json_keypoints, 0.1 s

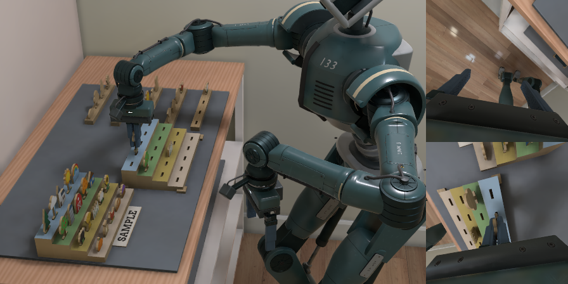R 555 -208 103, 0 1 -100, 90 -43 -1, 4. L 369 282 130, 0 0 -100, 0 -100 0, 110. Base. Camera 799 1442 1129, -23 -82 -53, -96 29 -2
{"right": {"points": [555.9, -209.3, 223.1, 544.6, -203.1, 103.2, 566.4, -213.4, 103.1]}, "left": {"points": [368.9, 282.4, 250.2, 368.9, 217.3, 130.2, 368.8, 347.3, 130.2]}, "base": [0.0, 0.0, 0.000]}

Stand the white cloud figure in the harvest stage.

{"right": {"points": [556.5, -208.6, 221.1, 547.1, -203.2, 101.2, 565.2, -211.8, 101.1]}, "base": [-0.1, -0.1, 0.000]}
